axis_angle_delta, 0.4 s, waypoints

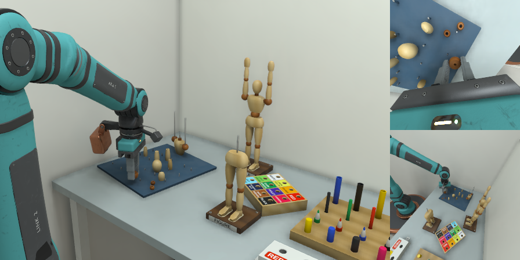R 488 211 42, 0 0 -100, -87 -50 0, 27. Camera -200 -627 577, 71 61 -34, 66 -75 2

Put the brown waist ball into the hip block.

position: 1.9 -10.5 9.5; rotation: -0.29 -0.25 0.92 0.6; gripper: 0.0
